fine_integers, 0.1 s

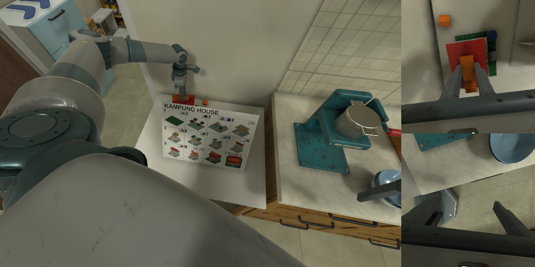R 443 -359 311, 0 0 -100, 0 -100 0, 128. L 617 501 108, 0 0 -100, -87 -50 0, 31. Base. Head 34 58. Camera 113 39 800, 43 30 -85, 56 -83 0
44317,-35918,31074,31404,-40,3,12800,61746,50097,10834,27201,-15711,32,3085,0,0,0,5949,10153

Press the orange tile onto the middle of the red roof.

44283,-35929,31084,31415,-40,6,12800,61615,50091,10529,27208,-15716,32,0,10,0,-4,5955,10153
